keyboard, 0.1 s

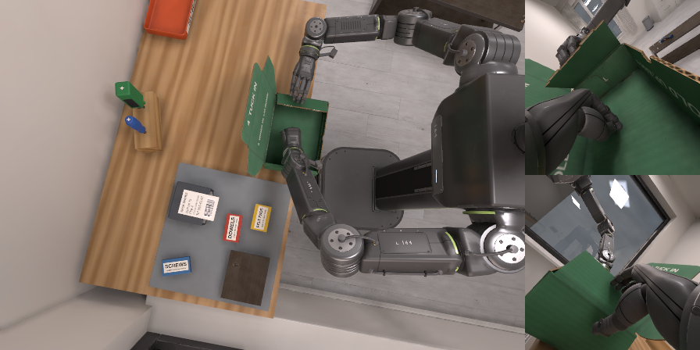R 147 951 386, -19 70 -69, -18 -72 -67, 65, tips 12 1 105, 18 77 106, 4 78 105, -10 78 102, -23 79 90. L 126 1032 262, 0 98 18, 0 18 -98, 0, tips 11 -41 102, 18 -37 104, 4 -39 103, -11 -42 102, -23 -44 92. Base. Camera 1865, 2 99 13, 100 -2 0

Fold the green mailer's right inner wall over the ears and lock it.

R> a3 f7 s3 i3 q1 l1 L> thumb -1 3 2 index 0 -2 1 middle 0 -1 1
